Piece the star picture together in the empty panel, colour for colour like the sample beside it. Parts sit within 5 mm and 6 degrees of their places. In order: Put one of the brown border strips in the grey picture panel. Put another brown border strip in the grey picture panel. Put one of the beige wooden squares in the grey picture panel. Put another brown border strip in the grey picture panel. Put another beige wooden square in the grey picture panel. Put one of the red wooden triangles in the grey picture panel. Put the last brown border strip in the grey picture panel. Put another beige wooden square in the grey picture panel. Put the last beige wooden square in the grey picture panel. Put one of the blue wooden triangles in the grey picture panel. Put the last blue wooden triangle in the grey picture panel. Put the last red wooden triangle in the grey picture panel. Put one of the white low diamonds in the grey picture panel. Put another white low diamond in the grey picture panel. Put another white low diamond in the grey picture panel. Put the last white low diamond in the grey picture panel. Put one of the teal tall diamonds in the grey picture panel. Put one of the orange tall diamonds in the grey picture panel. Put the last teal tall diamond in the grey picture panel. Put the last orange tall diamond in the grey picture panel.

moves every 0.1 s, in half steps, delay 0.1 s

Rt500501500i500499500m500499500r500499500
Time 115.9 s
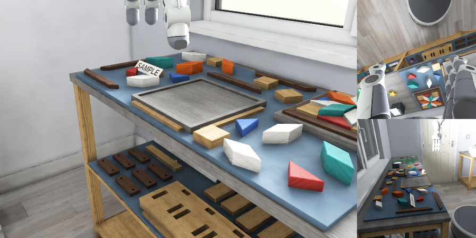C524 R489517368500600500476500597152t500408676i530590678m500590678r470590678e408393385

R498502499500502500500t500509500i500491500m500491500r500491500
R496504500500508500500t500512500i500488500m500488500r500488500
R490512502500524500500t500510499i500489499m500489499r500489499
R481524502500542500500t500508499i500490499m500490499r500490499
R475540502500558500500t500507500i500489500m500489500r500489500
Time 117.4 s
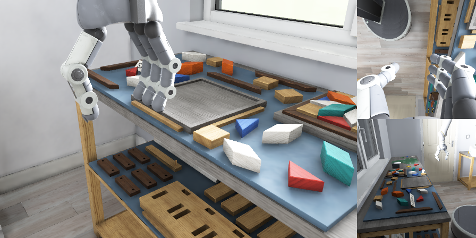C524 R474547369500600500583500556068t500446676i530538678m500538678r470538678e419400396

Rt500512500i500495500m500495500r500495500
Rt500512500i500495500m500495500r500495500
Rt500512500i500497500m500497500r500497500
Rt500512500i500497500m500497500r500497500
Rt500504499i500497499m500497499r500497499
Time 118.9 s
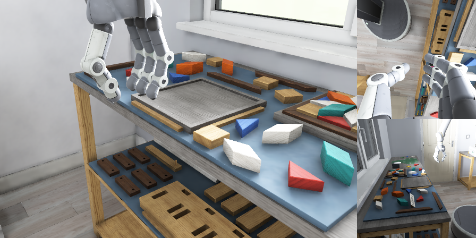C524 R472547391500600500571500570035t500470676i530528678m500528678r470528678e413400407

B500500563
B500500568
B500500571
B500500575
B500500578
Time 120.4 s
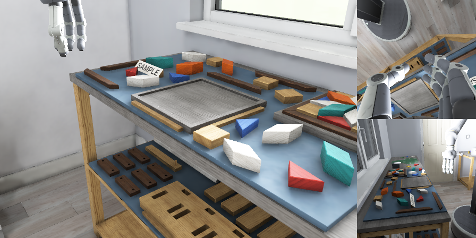C524 R418547470500600500495500600036t500469676i530529678m500529678r470529678e369400437

B500500563
R502500500 B500500557
B500500551
B500500545
B500500539
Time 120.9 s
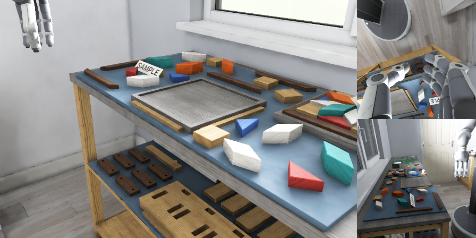C524 R395547481500600500473500596036t500469676i530529678m500529678r470529678e353400438

B500500531
R502500498 B500500524
B500500516
B500500508
B501500500
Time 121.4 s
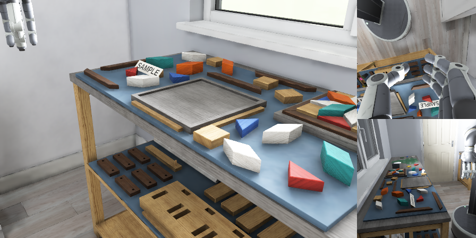C524 R384547484500600500464500593036t500469676i530529678m500529678r470529678e346400437

B505500491
R502500500 B510500480
B516500469
B521499459
R502500500 B526499450
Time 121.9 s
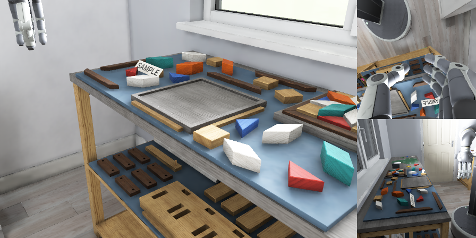C524 R394547488500600500472500596036t500469676i530529678m500529678r470529678e352400444

B530498444
R502500500 B534498437
B536498432
R502500500500502500500 B539497427
B541497423
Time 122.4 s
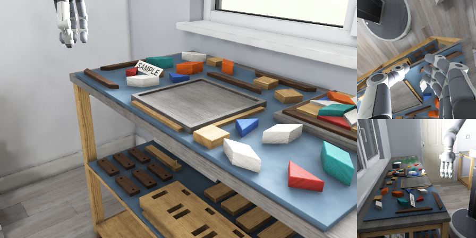C524 R424547494500600500497500600036t500469676i530529678m500529678r470529678e372400462

B542497422
B541497422
B541497422
B540497425
B538497428
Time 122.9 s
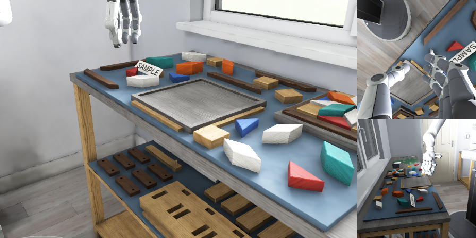C524 R457547492500600500524500597036t500469676i530529678m500529678r470529678e395400474

R500500500 B535497433
B532498440
B529498449
B524498456
B519499464
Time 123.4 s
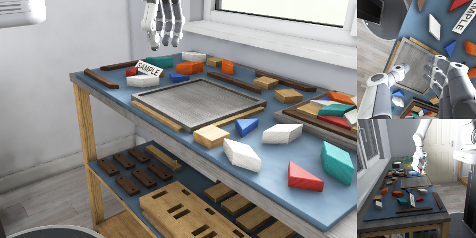C524 R484547483500600500546500589036t500469676i530529678m500529678r470529678e421400480

B514499474
R497498500 B509499483
R497500503500498500500
hold
hold
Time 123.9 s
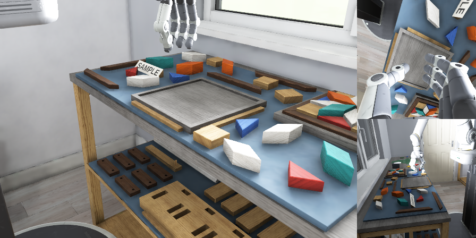C524 R492547480500600500551500586036t500469676i530529678m500529678r470529678e431400481

hold
R503500500
hold
hold
hold
R492500506 B500500500
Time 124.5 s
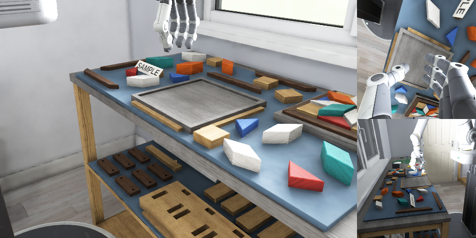C524 R492547479500600500551500586036t500469676i530529678m500529678r470529678e431400481

R480500517500504500500
R454500539500508500500
R428504560502510499500
R408510574502512499500
R401514581500514500500
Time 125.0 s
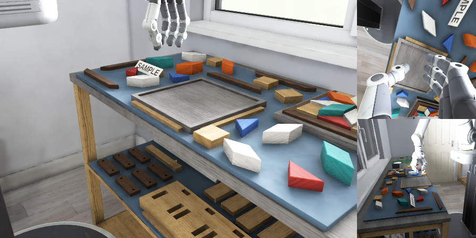C524 R480548489500600501557499582036t500469676i530529678m500529678r470529678e421398483

R399518582500516500500e436502533
R398524581500516500500e437506534
R397528579503514500500e442510533
R397532579503514500500
R398536578503514500500
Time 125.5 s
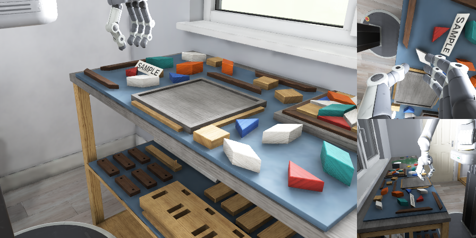C524 R454553509501600501567499574036t500469676i530529678m500529678r470529678e407399491

R397540579503514500500
R398542575501514502500
R403544568501514502500
R421538556503512500500
R443530540503508500500e457528526
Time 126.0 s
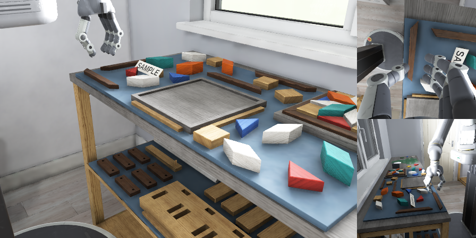C524 R426565530502600501577498564036t500469676i530529678m500529678r470529678e390407503

R468518524e472518516
R485510513501502502500e492508506
Re504502502
R500500500
hold
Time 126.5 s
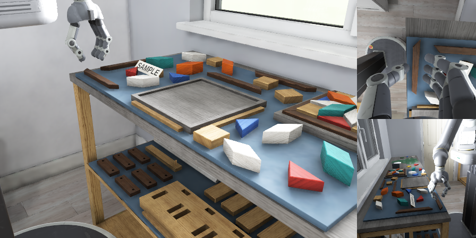C524 R418569536501600501579498561036t500469676i530529678m500529678r470529678e383412507

hold
hold
R502506499
R500514497
R500528497
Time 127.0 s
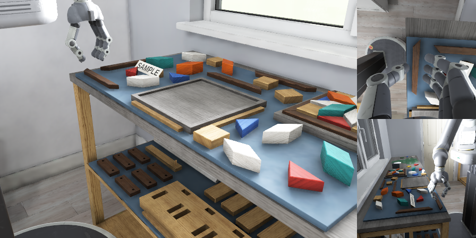C524 R418570536501600501579498561036t500469676i530529678m500529678r470529678e383412507

R502540499
R502546499
R500542500
R500534500502500499500
R500526500
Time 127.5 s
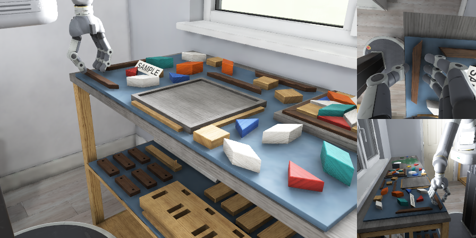C524 R418582536502600501579498561036t500469676i530529678m500529678r470529678e391419515

R500514500
R500506500
hold
hold
Rt500504500i500496500m500496500r500496500
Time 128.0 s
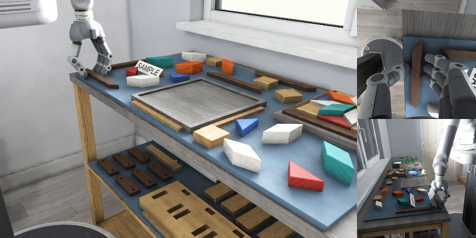C524 R418584536502600502579497561036t500469676i530529678m500529678r470529678e393421516

Rt500505500
Rt500505500i500496500m500496500r500496500
Rt500505500i500496500m500496500r500496500
Rt500505500i500496500m500496500r500496500
Rt500505500i500496500m500496500r500496500
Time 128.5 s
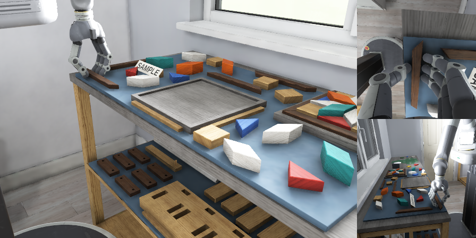C524 R418584536502600502579497561023t500476676i530523678m500523678r470523678e393421516

Rt500505500i500496500m500496500r500496500
Rt500499500i500499500m500495500r500496500
Rt500503499m500499500r500499500
Rt500506498i500498499m500499499r500499499
R500498500t500509497i500497499m500498499r500498499
R500488500
R502472499t500508497i500496499m500496499r500496499
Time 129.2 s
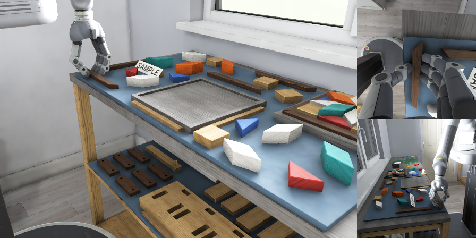C524 R418584536502600502579497561019t500478676i530521678m500521678r470521678e392420516

R512446493500494500500
R527426482500482500500
R556430464499462498500
R581448445499446498500
R589470441500442500500
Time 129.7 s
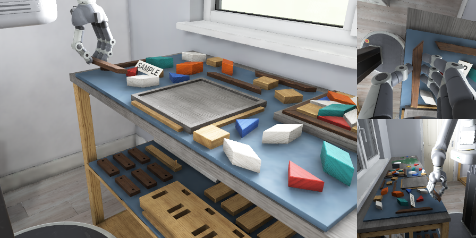C524 R424569532502600502569497572019t500478676i530521678m500521678r470521678e392409506

R585484442500446500500
R577490443502448499500e578484463
R570492444502450499500
R569494445499450498500
R570498444499452498500
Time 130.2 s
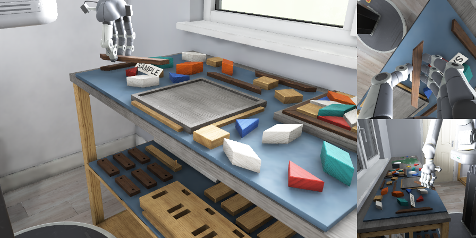C524 R446564516501600505524495597019t500479676i530521678m500521678r470521678e417403493

R567502443500452500500
R567504443502452499500
R566506442502452499500
R566510439500450500500
R568512435500448500500e567514452
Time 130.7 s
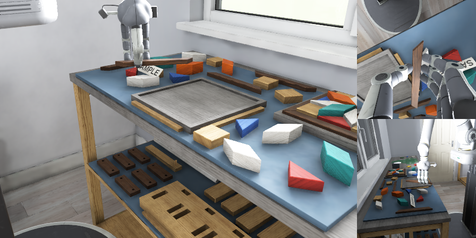C524 R465565500499600506478494597019t500479676i530521678m500521678r470521678e436403481

R562514440501452502500e561516454
R551514449501460502500e549516459
R533510465500474500500e531512474
R517506483500486497500e515506487
R506504495e507504496
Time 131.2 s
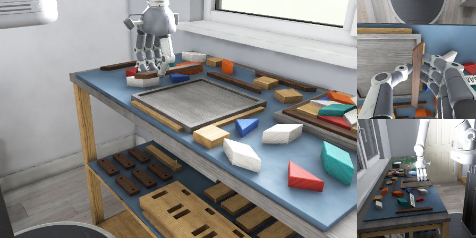C524 R480568486496600505441493580019t500479676i530521678m500521678r470521678e451407469

R502504499e504504502
R500502500500500500500e501502502
Re500502503
R499500498
hold
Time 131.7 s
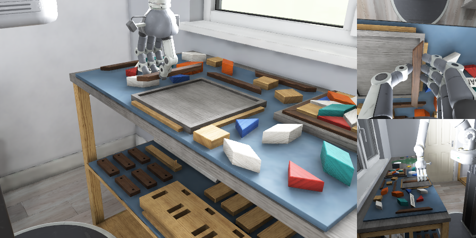C524 R480569485496600505439493579019t500479676i530521678m500521678r470521678e452407469

hold
hold
R502508499501500502500
R502518496504500502500
R502524496
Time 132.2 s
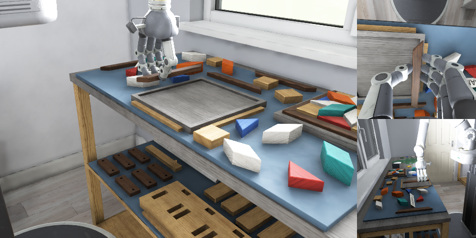C524 R481571485495600507440492579019t500479676i530521678m500521678r470521678e455409467

R500526497
R498524501
R498522501
R502518499
R502512499
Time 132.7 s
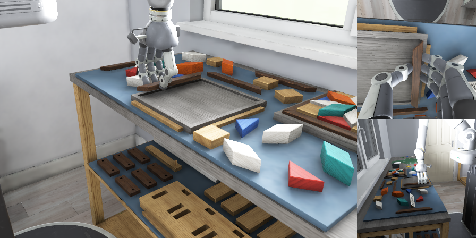C524 R480577485495600507440491579019t500479676i530521678m500521678r470521678e459413467

R500508500t500507498m500495498r500495498
R500506500
R500506500
R500506500
R498506501
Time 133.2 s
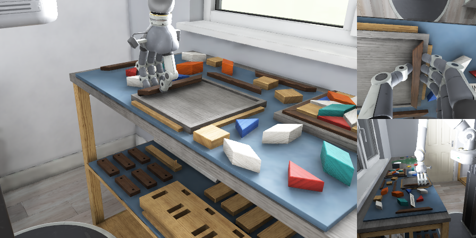C524 R481579485495600507440491579019t500478676i530521678m500520678r470520678e462415467

R498504501
R500502500
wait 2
Rt500504499i500498500m500498500r500498500
Rt500501500i500500501m500499500r500499500
Rt500499500i500502500m500502500r500501500
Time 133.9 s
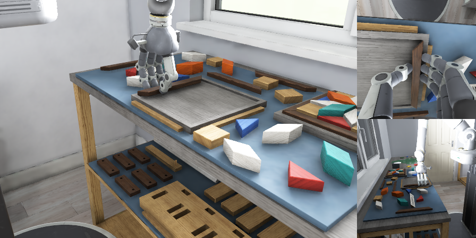C524 R481580485495600507440491579019t500478676i530521678m500521678r470521678e462415468

R498502501t500497500i500503500m500503500r500503500
Rt500496500i500505500m500504500r500504500
Rt500495499i500506500m500505500r500505500
Ri500506500m500505500
Rt500498500i500505501m500505500
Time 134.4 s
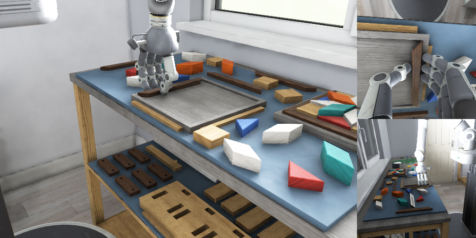C524 R480580485495600507440491579027t500474676i530524678m500524678r470525678e462415468

Rt500499500i500504501r500502500
Rm500502500
Rm500499500r500500501
Ri500499500m500498500r500499500
Ri500498500
